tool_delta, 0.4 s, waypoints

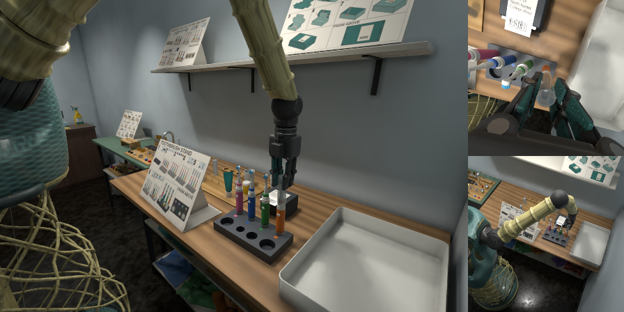R 146 299 628, 0 100 0, 72 0 -70, 24. Base. Camera 1335, -1 32 95, 100 2 0

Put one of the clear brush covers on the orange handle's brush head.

R500500508500500501477 B500500500
